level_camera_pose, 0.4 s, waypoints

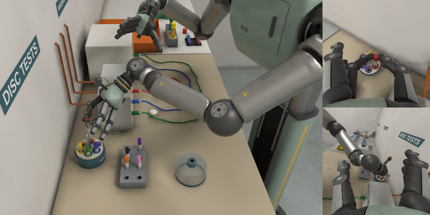R -65 450 950, -9 7 -99, -90 -43 5, 126, tips 0 -75 145, 23 74 147, 0 74 147, -23 74 147. L -229 642 751, -68 56 -47, -56 2 83, 6, tips 0 12 144, 23 -81 144, 0 -11 146, -23 -81 144. Base. Camera 790, 1 62 79, 100 -2 0
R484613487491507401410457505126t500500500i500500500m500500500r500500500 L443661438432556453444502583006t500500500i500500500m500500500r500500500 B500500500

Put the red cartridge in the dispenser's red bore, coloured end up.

L443663438432556452443502582000t500489495m500517492
